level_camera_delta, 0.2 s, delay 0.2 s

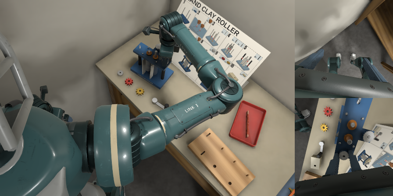R 95 818 582, 0 100 0, 16 0 99, 27. L -349 959 378, 2 99 17, 99 1 -13, 110. Base. Camera 981, 3 89 45, 100 -3 0

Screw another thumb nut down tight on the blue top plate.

R501500500501603499494 L500500500 B500500500
